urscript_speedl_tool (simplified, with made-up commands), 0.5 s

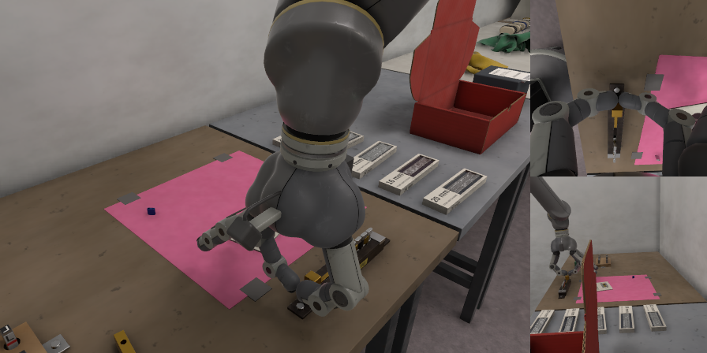R 36 345 347, -4 100 4, -72 -6 69, 0, tips 0 -14 158, 30 125 157, 0 10 160, -30 121 160. Base. Camera 379, 0 49 87, 100 0 0

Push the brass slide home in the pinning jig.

speedl(in_tool([-0.033, -0.001, 0.013, 0.00, 0.00, 0.00]), a=5)
rq_move(254)
set_thumb([0.000, 0.004, -0.004])
set_index([0.000, -0.016, 0.012])
set_middle([0.000, -0.006, -0.003])
set_ring([0.000, -0.012, 0.011])
set_base([0.000, 0.000, 0.000])
